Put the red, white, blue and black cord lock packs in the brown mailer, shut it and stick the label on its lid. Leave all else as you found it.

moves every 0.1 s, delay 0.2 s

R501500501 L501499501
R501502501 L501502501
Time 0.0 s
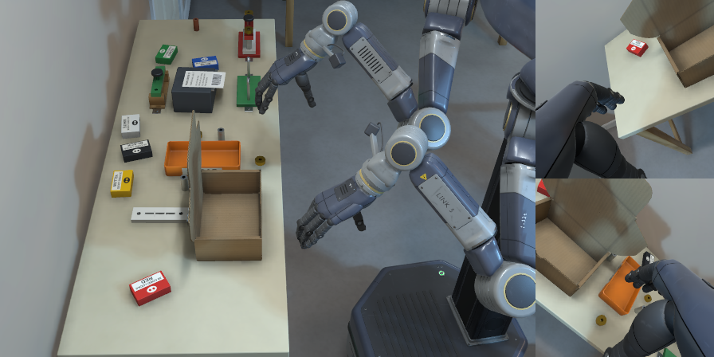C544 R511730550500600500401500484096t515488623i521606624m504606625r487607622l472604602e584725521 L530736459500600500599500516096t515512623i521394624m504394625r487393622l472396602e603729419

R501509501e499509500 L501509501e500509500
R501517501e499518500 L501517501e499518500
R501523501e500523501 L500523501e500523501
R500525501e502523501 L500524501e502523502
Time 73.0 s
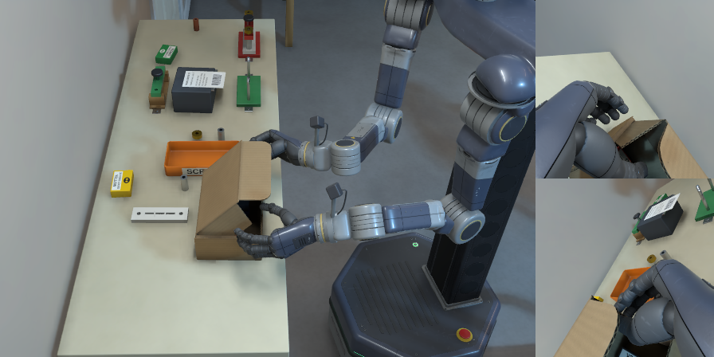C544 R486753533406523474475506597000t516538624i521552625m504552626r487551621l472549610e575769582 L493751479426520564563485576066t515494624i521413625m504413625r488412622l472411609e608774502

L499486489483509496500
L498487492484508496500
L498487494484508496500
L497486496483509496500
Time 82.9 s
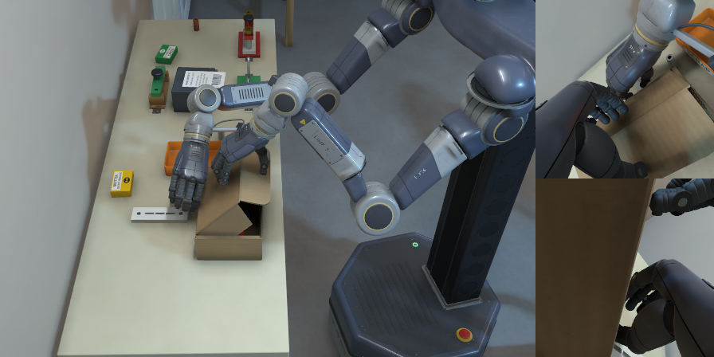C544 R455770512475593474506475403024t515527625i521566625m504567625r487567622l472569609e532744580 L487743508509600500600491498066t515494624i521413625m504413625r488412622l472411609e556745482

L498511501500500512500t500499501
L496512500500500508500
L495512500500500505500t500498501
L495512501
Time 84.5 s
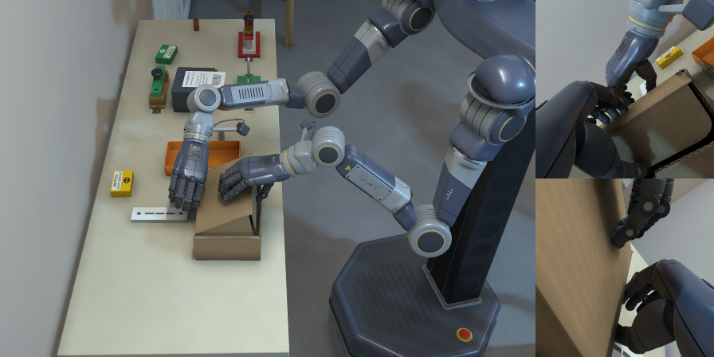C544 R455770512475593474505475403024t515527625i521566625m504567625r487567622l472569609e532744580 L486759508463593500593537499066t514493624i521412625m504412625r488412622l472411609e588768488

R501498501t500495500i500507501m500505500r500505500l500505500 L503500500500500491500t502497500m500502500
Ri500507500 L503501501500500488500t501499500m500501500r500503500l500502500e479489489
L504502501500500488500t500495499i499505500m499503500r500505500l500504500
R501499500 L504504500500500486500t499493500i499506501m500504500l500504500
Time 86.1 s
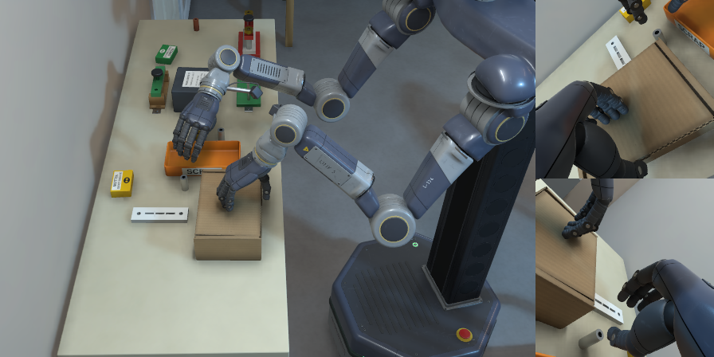C544 R457758546467587462480455413034t515522625i521571625m504572626r487572622l472574609e545760593 L489762508513599501599487499065t515493625i521413626m504413625r488412622l472411609e565754482

R506494552490513499500
R506493552489513499500
R506494552489513499500
R506494551490514499500 Li501498499m499500500
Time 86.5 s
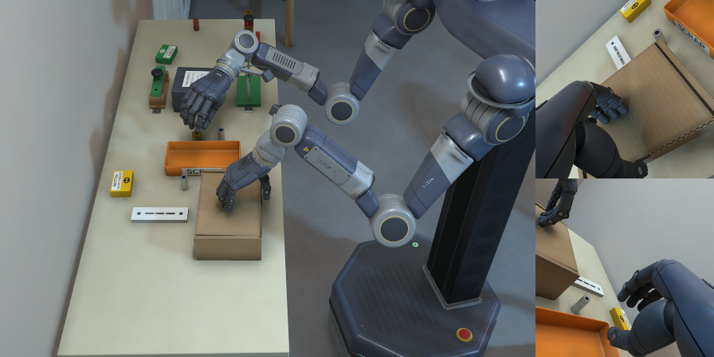C544 R459755569460580456463442428034t515522625i521571625m504572626r487572622l472574609e552765598 L489762508513599501599487499065t515493625i521413626m504413625r488412622l473411609e565754482

R506494551490514499500
R506494552489513499500
R507494552489513499500 Li501498500
R507494551490513499500 Lm500499501
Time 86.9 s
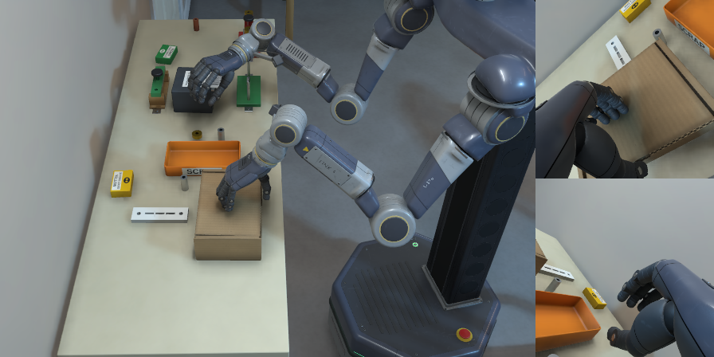C544 R461752592451573453449432447034t515522625i521571625m504572626r487572622l472574609e557768601 L488762508513599500599487499065t515493625i521413625m504413625r488412622l473411609e565754482

R507494550490514499500 Li500498501
R510499548489514499500
R514506544489514499500
R519517536489514499500 Li500499500
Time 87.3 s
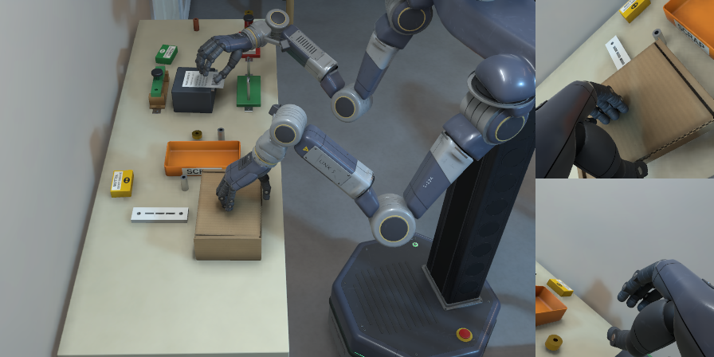C544 R464749614443566452439426471034t515522625i521571625m504572626r487572622l472574609e559769604 L488762508513599500599487499066t515493625i522412625m504413625r488412622l473411609e565754482

R523527528489514499500
R522528519491512499500 Lm501499501
R518524512494508500500
R511514506497504500500
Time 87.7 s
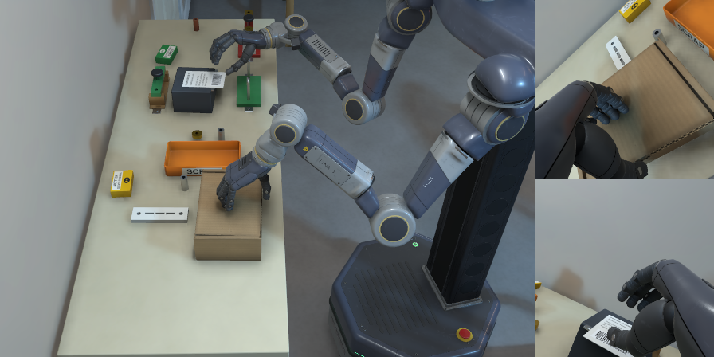C544 R472758630434559454434425497034t515522625i521571625m504572626r487572622l472574609e572772602 L489762508513599500599487499066t515493625i521412625m504413625r488412622l473411609e565754482

Li499499500
Lm501498500
R500499499500500500500
Li499500500
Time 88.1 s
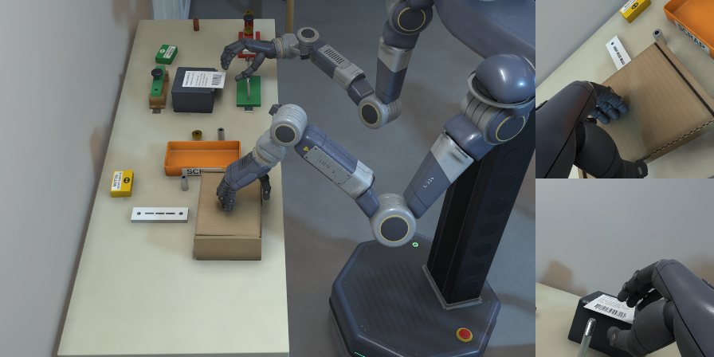C544 R476762632431557455434425504034t515522625i521571625m504572626r487572622l472574609e577773602 L488762508513599500599487499066t515493625i521412625m504413625r488412622l473411609e565754482

R500500499t500505500i500496500m500495500r500496500l500496500 L501501500
R495503497t500506500i500495500r500495500l500495500 L501493500500501499500
R489506494500499500500i500495500m500494500r500495500 L500484498500502499500m500499500
R487506492t500505500i500495500m500494500r500495500l500494500 L496480493501507503500i501501500
R487504491t500505500i500495500m500494500r500495500l500494500 L493483489503513505500m499501500
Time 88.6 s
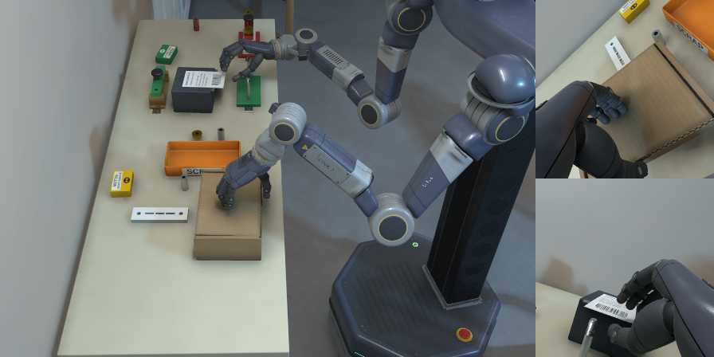C544 R473764631432557455434425504024t515527625i521567625m504567626r487568622l472570609e576773602 L488759508514599500599486498067t515493625i520412625m505411625r488412622l473411609e563752482

R490502493i500495500m500494500r500495500l501494500 L492488486503516506500
R494499495t500505500i500495500m500494500r500495500l501494500 L491493485504516507500
Rt500505500i500495500m500494500r501500500l500494500 L491495486504516507500
R500499499t500505500i500494500m500500499l500494500 L491496486503516507500
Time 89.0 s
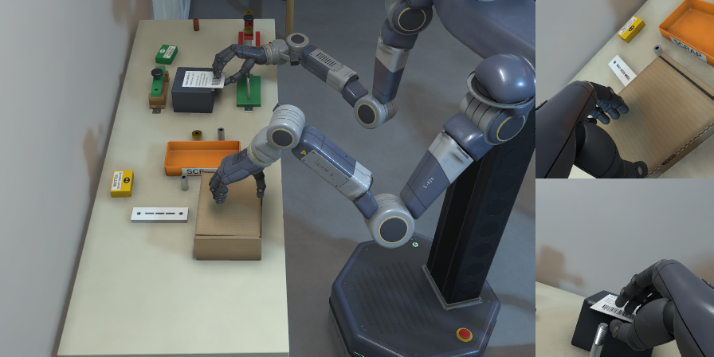C544 R469765628432557455434425504014t515532625i521561626m504560626r487563622l472563610e574773602 L485754503507600502597494479066t515493625i521413625m504412625r488412622l473411609e563751479

R500498499t500500499i500494500l500494500 L490496486503516507500
Ri500494500m500501499r500501500l500494500 L490496486504516506500
R501498500t500502499i500498499m500499500l500497500 L491496486504516506500
Rt500508499i500498499m500498500r500499500 L492496487503515506500
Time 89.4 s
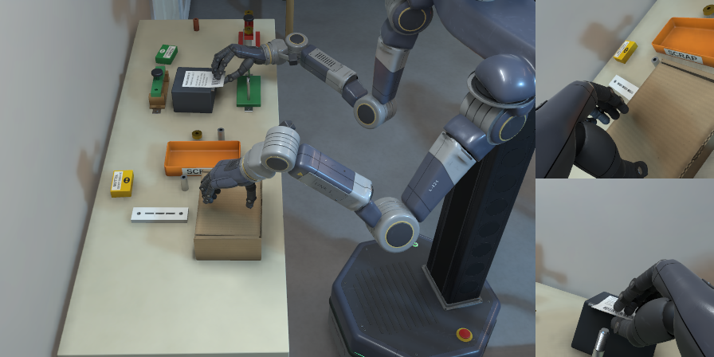C544 R468765628432557455434425503007t515535624i521555626m504559625r488564622l472556610e574773602 L480752498498600507589505455066t515493625i521413625m504412625r488412622l473411609e564750475

R501498501t501510498i500499498 L496498492502509504500
Ri500498499m500498499 L500499497501503502500
Rt500506498i500496498m500498499r500499500l500499499
R501500500 L501499501
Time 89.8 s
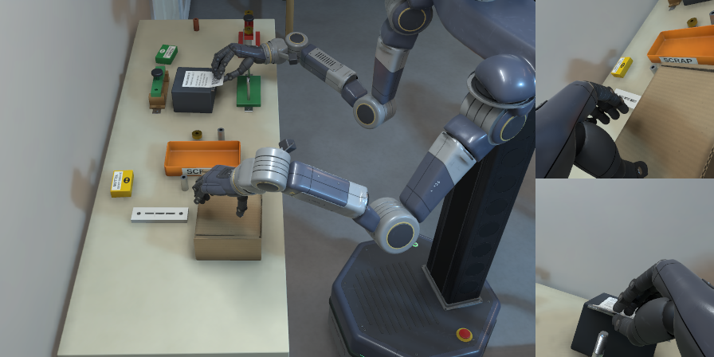C544 R468764628432557455434425503001t516540623i521554625m504558625r488563622l472554610e573773602 L477751493493599512580513441066t515493625i521413625m504412625r488412622l473411609e563747472

Ri499495498m500498499r500499500
hold
Rr500499500
hold
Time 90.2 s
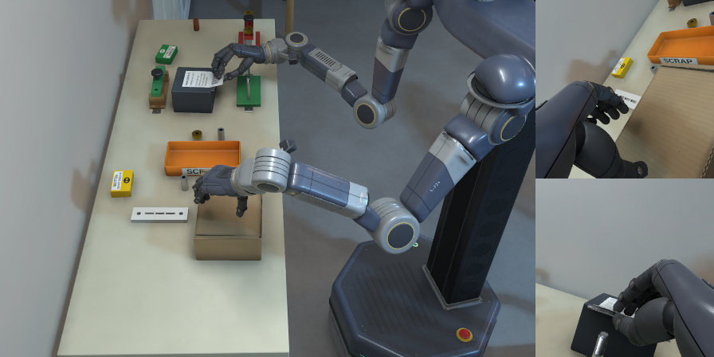C544 R468764628432557455434425504000t515540623i520553625m504558625r488562622l472553609e574773602 L476751493492599512580513441066t515493625i521413625m504412625r488412622l473411609e563747472

Rr500499500 L501500500500501500500t500497500i500504500m500504500r500504500l500502500
R502496500 L499499497500504501500t500496500i500505500m500505500r500505500l500503500
R504491500r500499500 L496498494501507503500i500505500m500505500r500505500l500502500
R508483500t501506498i500495498 L495497491502509504500t500496500i500505500m500505500r500505500l499499499
R512476500r500499499 L494496489503512505500t500496500i500505500m500505500r500505500l499497498
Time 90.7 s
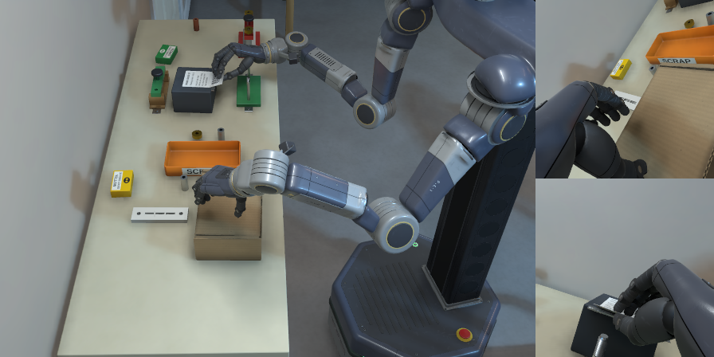C544 R468763627432557455434425504000t515541623i520553625m504557624r488561622l472553609e574773602 L476751493492599512577514438059t515491625i521417625m504416625r488416622l474416611e562746472

R514468499r500499499 L493496488503513506500t500496500i500505500m500505500r500505500l499497498
R514462497 L493497489503513505500t500496500i500505500m500505500r500505500l499492498
R514463488500499501500t501506498m500498499 L494497491502511504500t500496500i500505500m500505500r500505500
R513470476 L495498493501508504500t500496500i500505500m500505500r500505500
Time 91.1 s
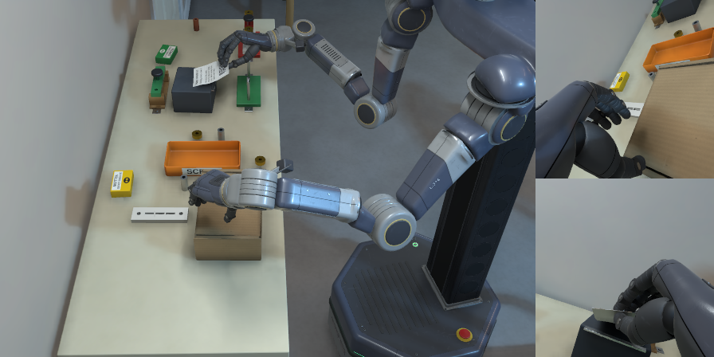C544 R474749627432557455434425504000t515541623i521552624m504557624r488559621l472553609e573773602 L472750488487597519561523424048t515486625i521423625m504423625r488423622l474416611e558740470

R510483464500499502500 L498499496501504502500t500496500i500505500m500505500r500505500
R506494456500500503500 Lt500495500i500505500m500505500r500505500
R504499452500500503500 Lt500495500i500505500m500505500r500505500
R504500451500499503500 Lt500495500i500505500m500505500r500505500
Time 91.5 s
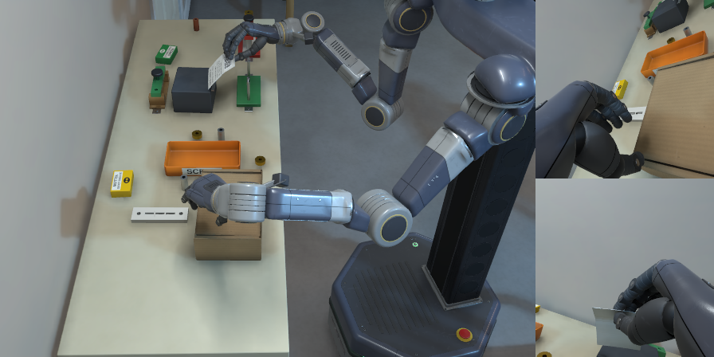C544 R477741615431556455436423503000t515542623i521552624m504557624r488559621l472553609e579773602 L470749486486597522554526420038t515482625i521429625m504428625r488428622l473410609e557737469

R504501452500499503500 L501499500t499495500i500505500m500505500r500505500
R505501452500500503500 Lt499495500i500505500m500505500r500505500
R505500452500500503500 Lt500495500i500505500m500505500r500505500
R504500452500499503500 Lt500495500i500505500m500505500r500505500
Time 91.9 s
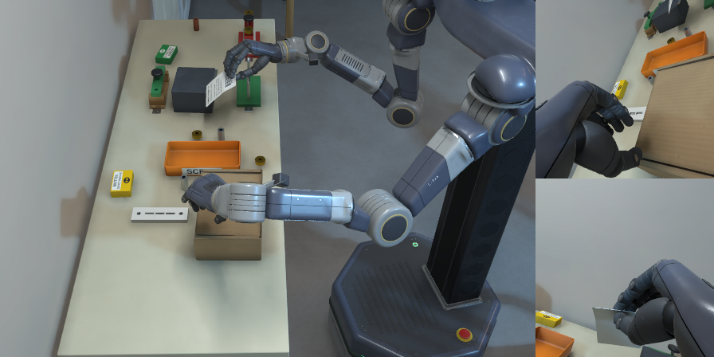C544 R479742591429553454439421502000t515542623i521552624m504557624r488559621l472553609e598773606 L470749486486597522555526420025t515475625i521436625m504435626r488435622l473410609e557737469

R504500452500499503500 Lt500495500i500505500m500505500r500505500
R504501453500500503500 Lt500495500i500505500m500506500r500505500
R504500458500500503500 Lt500495500i500505500m500506500r500505500
R503500463 Lt500495500i500506500m500506500r500505500
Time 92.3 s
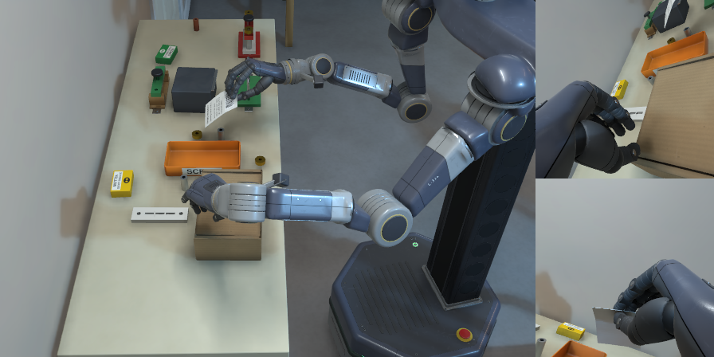C544 R480742570427550454443418502000t515542623i521552624m504557624r488559621l472553609e600772610 L470749486486597522555526420013t515469625i521442626m504441626r488441622l473410609e557737469

R503500465500500502500 Lt500495500i500506500m500506500r500505500
R503500466500499502500 Lt500495500i500505500r500505500
R504500467500499502500 Lt500495500
R503501466500500502500 Lt500495499
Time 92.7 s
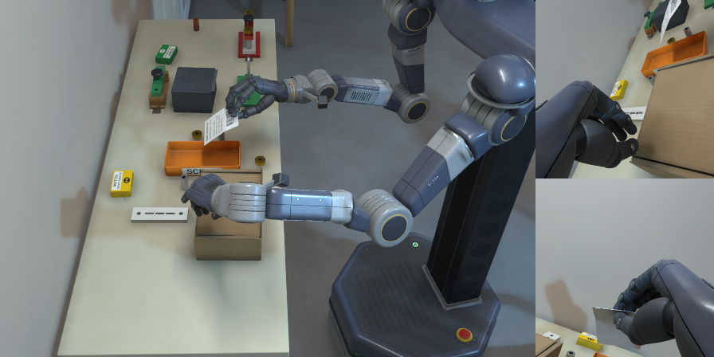C544 R481742554426548453445416501000t515542623i521552624m504557624r488559621l472553609e597773609 L470749486486597522555526420000t515463625i521448626m504449626r488447622l472410609e557737469

R503500463499500502500 Lt500498499i500502499m500501499
R504499461499500502500 Lt500494498i499504498m500502499
R504499457500500503500 Lt501490497i499506498m500503499
R504499454500500503500 Lt501492497i499505498m500502499
